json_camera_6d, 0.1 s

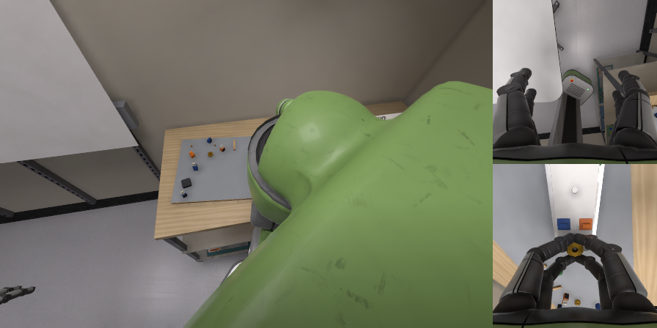R 147 -34 824, 0 57 82, -26 79 -55, 0, tips 19 -6 146, 18 5 145, -18 6 146, -18 -5 146. L -581 385 428, 0 57 82, 5 -82 57, 126, tips 18 74 147, 18 -74 147, -18 -74 147, -18 74 147. Base. Head -56 55. Camera 774, 0 -57 -82
{"right": {"position": [0.147, -0.034, 0.824], "rotation": [0.966, 0.213, -0.147, -0.259, 0.794, -0.550], "gripper": 0.000, "thumb": [0.019, -0.006, 0.146], "index": [0.018, 0.005, 0.145], "middle": [-0.018, 0.006, 0.146], "ring": [-0.018, -0.005, 0.146]}, "left": {"position": [-0.581, 0.385, 0.428], "rotation": [-0.999, -0.040, 0.024, 0.047, -0.821, 0.569], "gripper": 0.126, "thumb": [0.018, 0.074, 0.147], "index": [0.018, -0.074, 0.147], "middle": [-0.018, -0.074, 0.147], "ring": [-0.018, 0.074, 0.147]}, "base": [0.000, 0.000, 0.000], "head": [-0.978, 0.961]}

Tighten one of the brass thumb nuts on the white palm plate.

{"right": {"position": [0.148, -0.035, 0.823], "rotation": [0.728, 0.563, -0.392, -0.686, 0.597, -0.415], "gripper": 0.000, "thumb": [0.019, 0.008, 0.138], "index": [0.018, -0.015, 0.134], "middle": [-0.018, -0.014, 0.135], "ring": [-0.018, 0.016, 0.134]}, "left": {"position": [-0.581, 0.385, 0.429], "rotation": [-0.999, -0.041, 0.023, 0.047, -0.820, 0.570], "gripper": 0.126, "thumb": [0.018, 0.074, 0.147], "index": [0.018, -0.074, 0.147], "middle": [-0.018, -0.074, 0.147], "ring": [-0.018, 0.074, 0.147]}, "base": [0.000, 0.000, 0.000], "head": [-0.977, 0.960]}
